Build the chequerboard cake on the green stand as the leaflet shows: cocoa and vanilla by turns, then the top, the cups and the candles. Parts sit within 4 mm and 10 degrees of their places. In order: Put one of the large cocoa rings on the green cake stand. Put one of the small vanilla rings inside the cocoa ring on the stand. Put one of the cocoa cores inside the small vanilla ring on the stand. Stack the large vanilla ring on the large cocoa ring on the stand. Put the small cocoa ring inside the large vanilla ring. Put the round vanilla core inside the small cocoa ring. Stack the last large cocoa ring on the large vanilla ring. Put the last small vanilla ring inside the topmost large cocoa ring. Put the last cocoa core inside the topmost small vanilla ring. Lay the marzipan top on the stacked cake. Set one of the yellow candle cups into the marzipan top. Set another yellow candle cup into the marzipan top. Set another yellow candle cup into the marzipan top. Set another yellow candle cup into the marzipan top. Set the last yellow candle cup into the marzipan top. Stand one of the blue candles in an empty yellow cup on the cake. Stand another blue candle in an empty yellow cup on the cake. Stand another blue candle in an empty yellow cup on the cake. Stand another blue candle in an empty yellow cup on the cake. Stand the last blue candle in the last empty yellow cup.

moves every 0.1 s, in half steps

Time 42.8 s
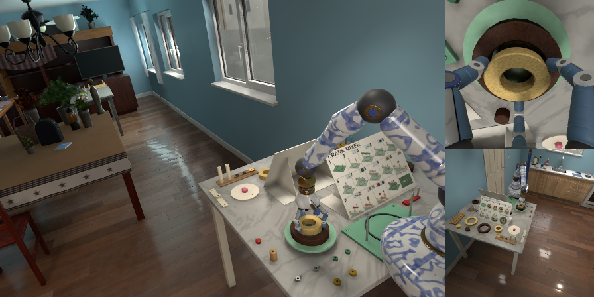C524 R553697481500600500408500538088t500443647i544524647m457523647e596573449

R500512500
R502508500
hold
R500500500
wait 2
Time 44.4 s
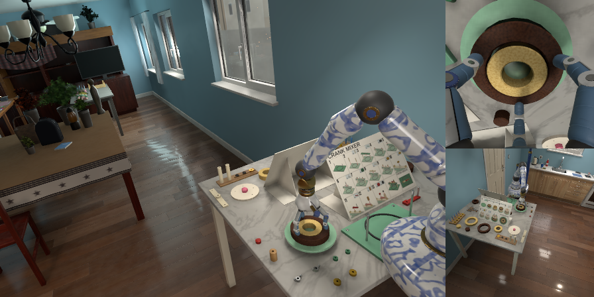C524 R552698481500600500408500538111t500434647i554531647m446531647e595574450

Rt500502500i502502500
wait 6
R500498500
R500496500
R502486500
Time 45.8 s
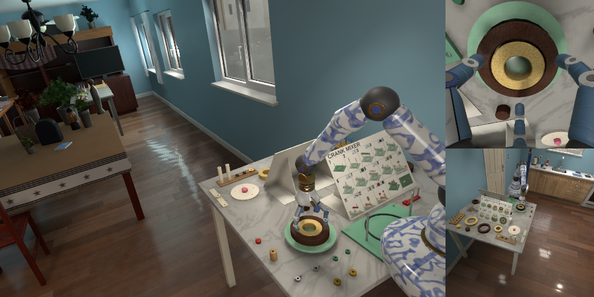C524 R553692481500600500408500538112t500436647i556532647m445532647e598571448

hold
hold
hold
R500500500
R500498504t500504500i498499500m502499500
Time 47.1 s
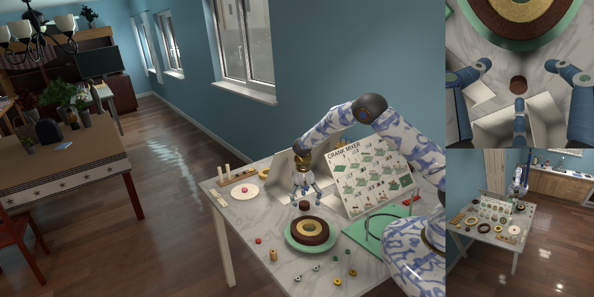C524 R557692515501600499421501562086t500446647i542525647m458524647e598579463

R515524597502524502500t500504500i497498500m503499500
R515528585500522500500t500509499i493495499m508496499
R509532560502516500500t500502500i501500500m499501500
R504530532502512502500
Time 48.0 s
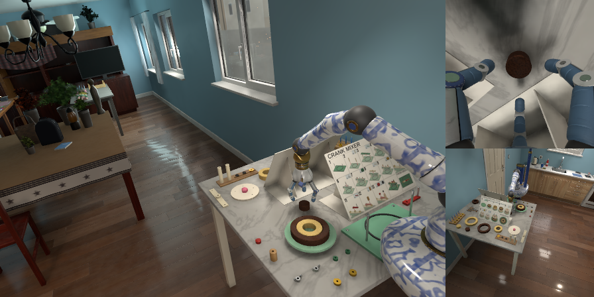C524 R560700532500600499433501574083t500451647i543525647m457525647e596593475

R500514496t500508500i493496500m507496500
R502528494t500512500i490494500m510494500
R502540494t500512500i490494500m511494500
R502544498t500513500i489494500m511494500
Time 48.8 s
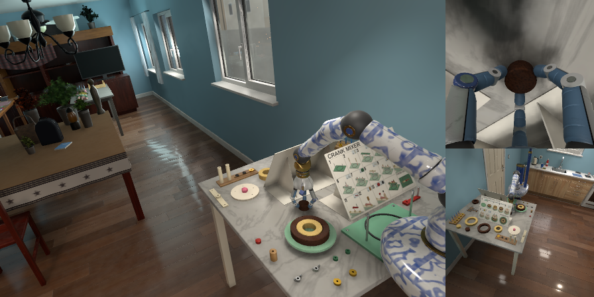C524 R560710530500600500432500574046t500470647i527516647m473516647e595597477

Rt500510496i489493495m512493495
Rt500509497i489494496
R500498500m510494496
R500482498
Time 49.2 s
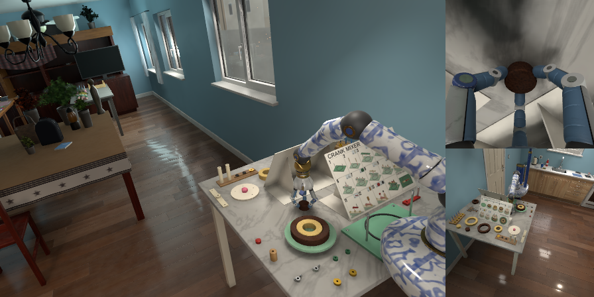C524 R560710530500600499432500574043t500472646i526515646m474515646e595597477

R500462494
R497446476
R492436454e500446454
R488436433
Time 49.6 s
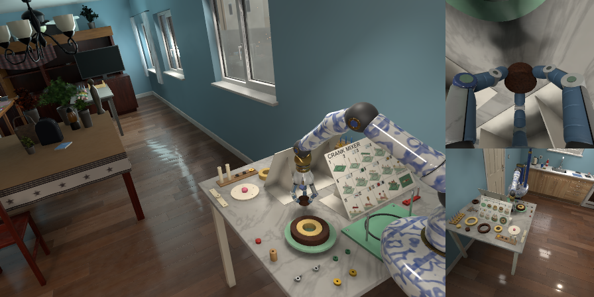C524 R559698523500600500432500574042t500472646i525515646m475515646e596589471

R488440417
R489450406
R491462400
R491476398
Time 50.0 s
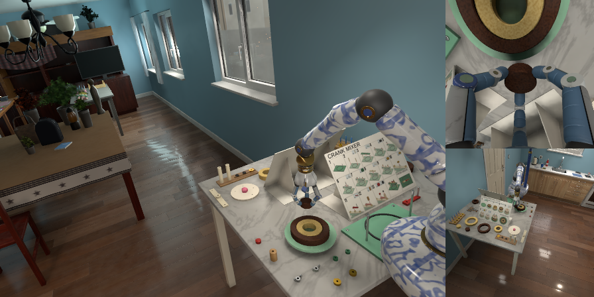C524 R557688503499600500432499574041t500472646i525515646m475514646e598575457

R488486396500500498500
R485498403
R483510413
R487522443
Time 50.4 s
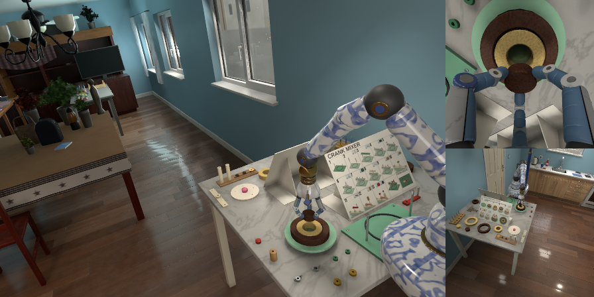C524 R554689483500600501432499574041t500472646i525515646m475514645e599569445

R492528470
R497520488
hold
Ri492494497
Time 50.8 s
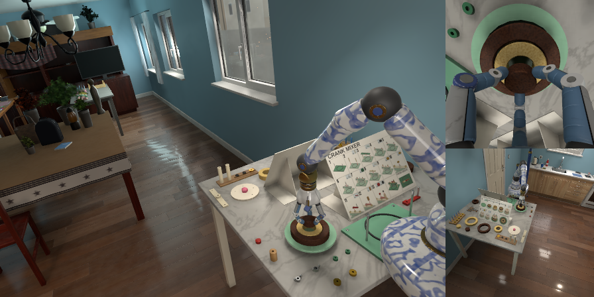C524 R554692481500600500432500574041t500472646i525515646m475514645e597570444

hold
R500500500
R500504498
R500508496m508494498
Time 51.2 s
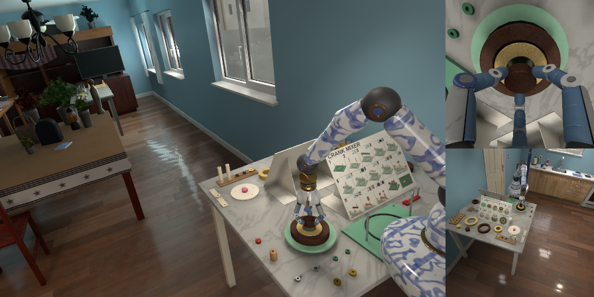C524 R554693481500600500432500574041t500472646i525514646m475514645e596571445

R500516496
R500522498
R500522500
R500520500
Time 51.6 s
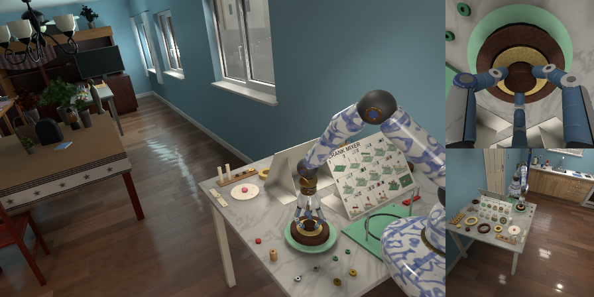C524 R554697480500600500432500574041t500472646i525514646m475514646e594573446

R502514500
R502508500
R502504500
hold
hold
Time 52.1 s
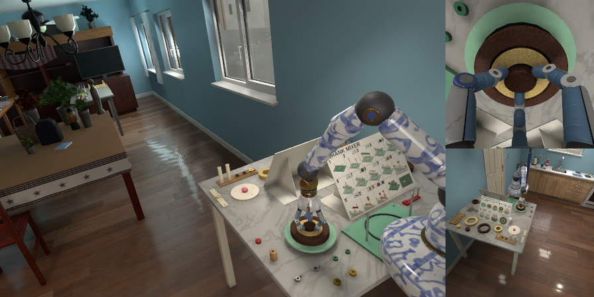C524 R554699480500600500432500574041t500472646i526514646m475514646e594574446

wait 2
Rt500503499i496497498m504497498
R500498500t500501500i499500500m501500500
Rt500499500i501500500m499500500
Rt500498500i501501500m499501500
R500498500t500498500i502501500m498501500
R500494500t500497500i502501500m498501500
R500482500t500491500i507504500m491505500
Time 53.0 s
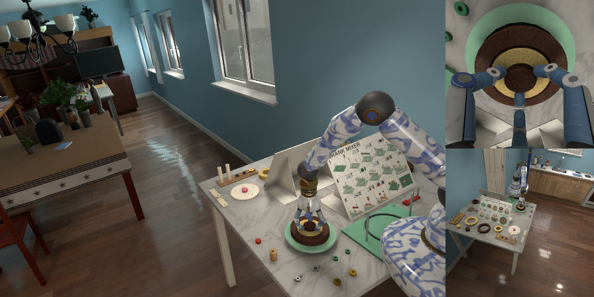C524 R554698480500600500432500574047t500469646i528516646m473515646e594573446

R496466498500502500500t500486500i512507500m488507500
R475458489500506500500t500482500i515509500m485509500
R453458478500510500500t500482500i517510500m484510500
R430464470498512500500t500482500i517510500m484510500
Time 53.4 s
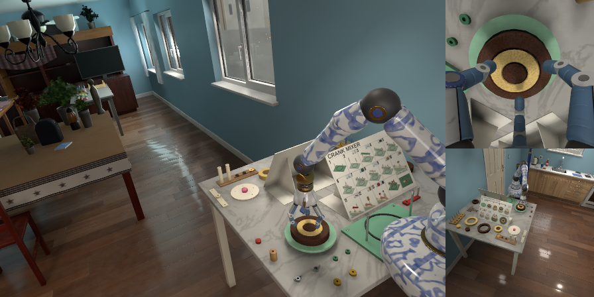C524 R549690478500600501436500577082t500450646i543524646m458524647e595571442

R418472462498514500500t500482500i517510500m483510500
R410474459500514500500t500484500i516510500m484509500
R412474459500514500500t500481500i516510500m484509500
R418476462500514500500t500483499i516509498m484509498
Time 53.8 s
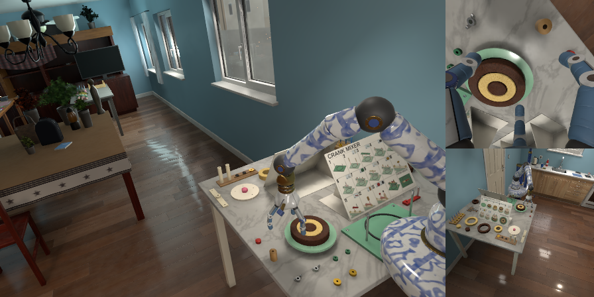C524 R530684469501600500444500583129t500428647i563537647m438536647e588575437

R426480468500512502500t500483496i515509495m484509495
R442484473500508502500t500484493i515509491m485509491
R463488482498506502500t500484491i512507491m487508491e481516487
R481494491t500488492e489508491
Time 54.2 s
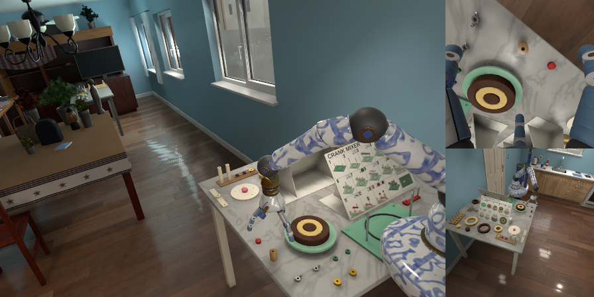C524 R517680463501600500450501587142t500407640i581547640m420547640e582580433

R494498498e498502498
Rt500499498m498501498
Rt500501500
hold
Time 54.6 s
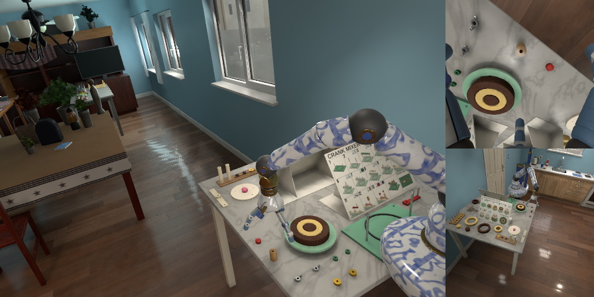C524 R517680462500600499451500587142t500401636i585549636m415549636e582580433

B499502500
B497507500
B494512500
B492517500
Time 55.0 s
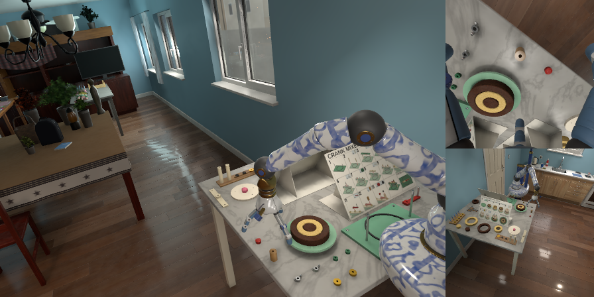C524 R514680459500600499451500587142t500402636i585549636m415549636e580580430

B490522500
B488526500
B486529500
B485532500
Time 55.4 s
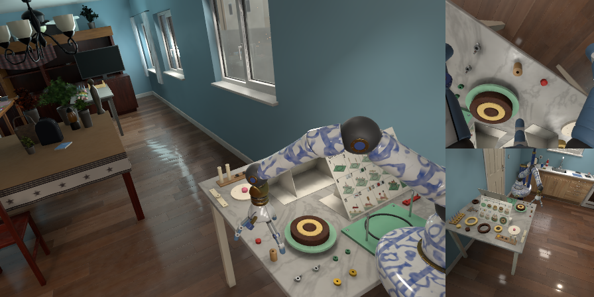C524 R506680449500600499451500587142t500402636i585549636m415549636e573580421

B484535499
B484535499
B483536500
B483537500
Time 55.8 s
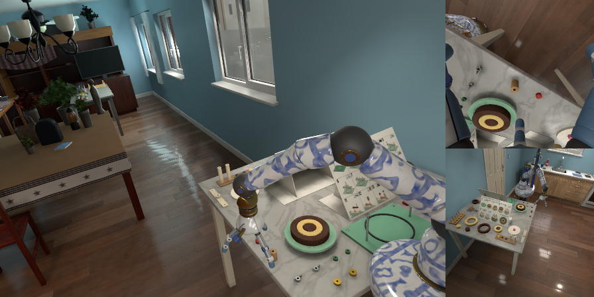C524 R495680436500600499451500587142t500402636i585549636m415549636e562580408

B483536500
B484534500
B485532500
B487529500
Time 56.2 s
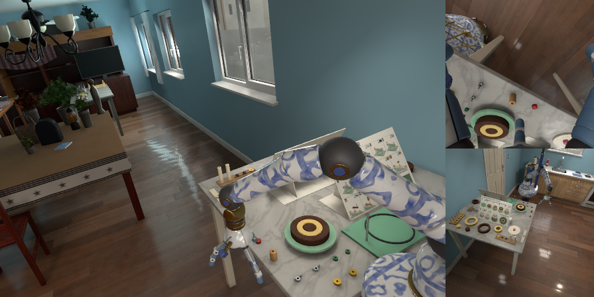C524 R485680424500600500451500587142t500402636i585549636m415549636e551580395

B489525500
B490521500
B492517500
B494512500
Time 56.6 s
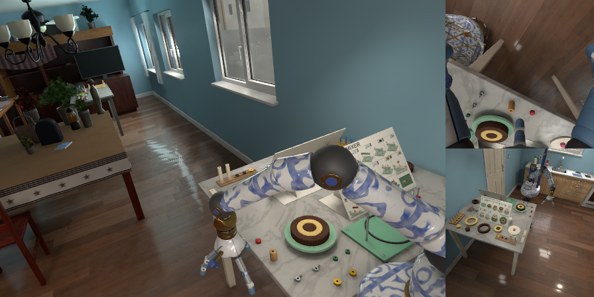C524 R479680416500600500451500587142t500402636i585549636m415549636e545580387

B497506500
hold
hold
hold
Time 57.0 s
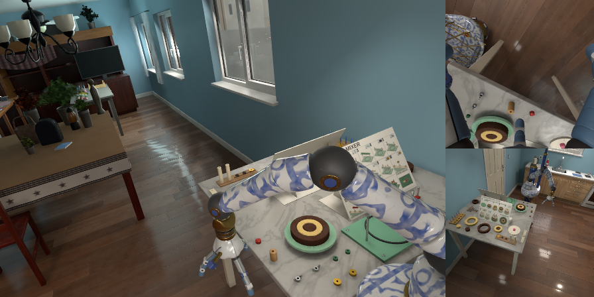C524 R478680416500600499451500587142t500402636i585549636m415549636e544580386

hold
hold
B500502497
B499505493
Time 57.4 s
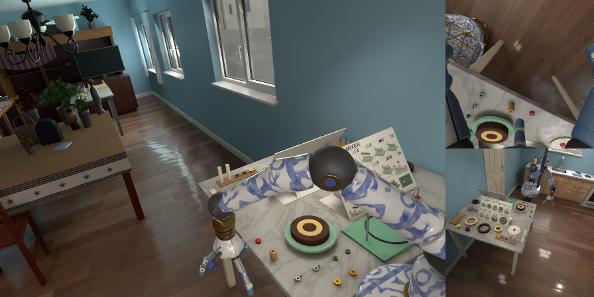C524 R478680416500600499451500587142t500402636i585549636m415549636e544580386

B498508489
B498510486
B498513482
B497516479
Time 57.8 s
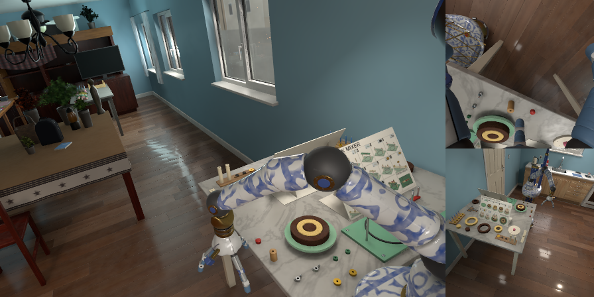C524 R477680420500600499456500590142t500402636i585549636m415549636e541580386

B497519475
B496521471
B496523468
B496526465
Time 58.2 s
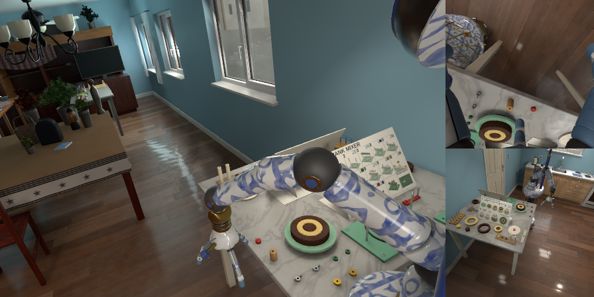C524 R475680426500600499464500593142t500402636i585549636m415549636e536580387

B495529462
B495531459
B495532457
B495534454
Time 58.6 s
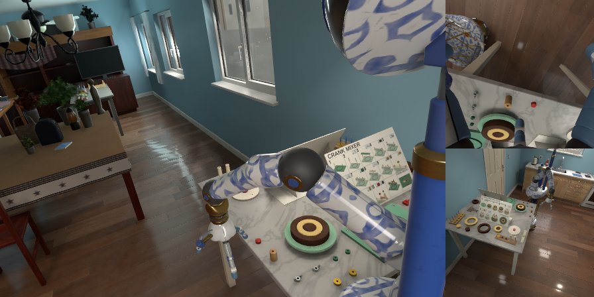C524 R473680436500600499476500597142t500402636i585549636m415549636e529580389

B494536451
B494538449
B494539447
B494540445
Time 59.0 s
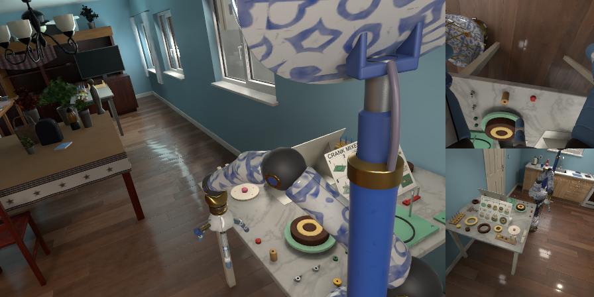C524 R472680447500600500491500600142t500402636i585549636m415549636e520580392

B494543442
B494544442
B494544442
B493544439
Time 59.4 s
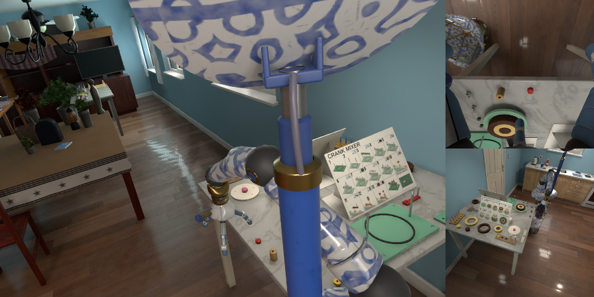C524 R473680461500600500509500600142t500402636i585549636m415549636e511580398

B493545439
B493546438
B494546438
B494546438
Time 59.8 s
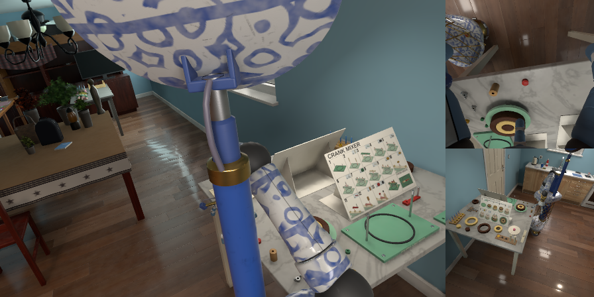C524 R478680475499600500528500596142t500402636i585549636m415549636e503580406

B493547437
B493546439
B494545439
B494545439
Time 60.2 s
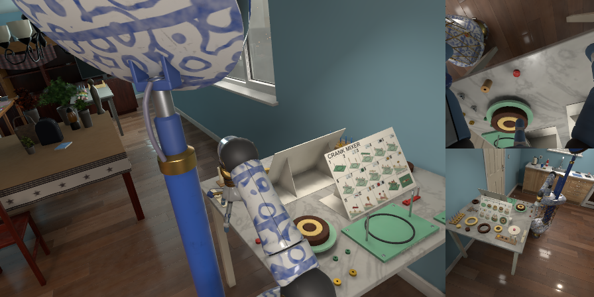C524 R484680487499600500545500589142t500402636i585549636m415549636e496580415

B493544441
B493543443
B494542444
B494541445
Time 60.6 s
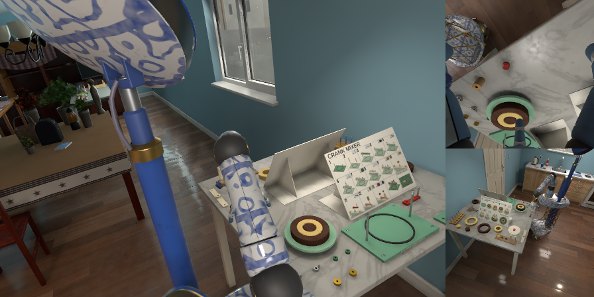C524 R492680498499600500560500580142t500402636i585549636m415549636e492580425

B494539447
B495537449
B495536452
B495534454
